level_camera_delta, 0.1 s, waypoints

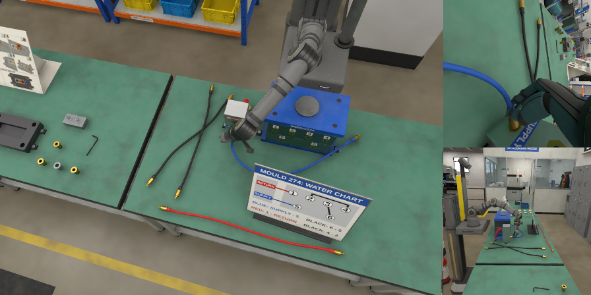R -36 1218 583, 25 88 40, -96 27 -1, 7, tips 14 29 104, 18 49 107, 4 47 105. Base. Camera 1268, -6 91 41, 100 7 0

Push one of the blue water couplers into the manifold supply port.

R500500500500500500516t499493500i499510498m500510499
